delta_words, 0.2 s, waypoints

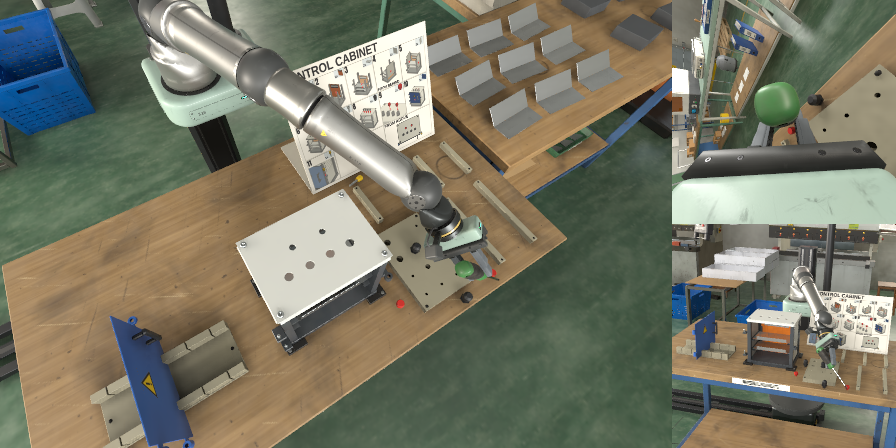R 307 650 240, 63 61 -48, -70 71 -1, 27. Base. Camera 750, 2 88 47, 100 -2 0

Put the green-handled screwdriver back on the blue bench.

R down 11 away 1 tipaway 0 close 27
